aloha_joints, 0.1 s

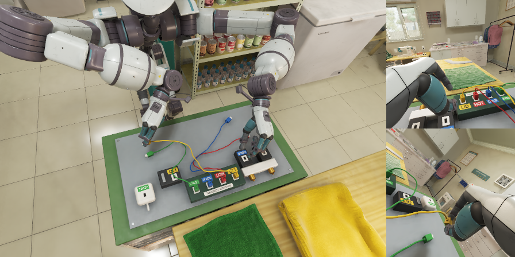R joints 166 27 -127 130 66 -109 129, 658 -177 113, 25 -45 -86, 69 -54 48, 4, tips 22 41 153, 24 75 155, 9 56 80. L joints 142 59 -103 110 57 -36 81, 846 164 142, 29 -49 -82, -95 -5 -31, 14, tips 22 -34 153, 23 -82 155, 9 -54 93. Torso joints 287. Base. Camera 1080 -190 840, -48 24 -85, 37 93 5
[2.484, 1.026, -1.794, 1.927, 0.997, -0.636, 1.412, 0.12, 0.022, -0.034, 0.153, 0.023, -0.082, 0.155, 0.009, -0.054, 0.093, 2.898, 0.472, -2.217, 2.276, 1.150, -1.895, 2.255, 0.03, 0.022, 0.041, 0.153, 0.024, 0.075, 0.155, 0.009, 0.056, 0.080, 0.287, 0.000, 0.000, 0.000]

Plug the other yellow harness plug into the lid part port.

[2.498, 1.055, -1.784, 2.060, 0.764, -0.811, 1.535, 0.12, 0.022, -0.034, 0.153, 0.023, -0.082, 0.155, 0.009, -0.055, 0.092, 2.850, 0.629, -2.177, 2.338, 0.859, -1.797, 2.141, 0.00, 0.023, 0.052, 0.150, 0.025, 0.065, 0.152, 0.009, 0.056, 0.080, 0.288, 0.000, 0.000, 0.000]
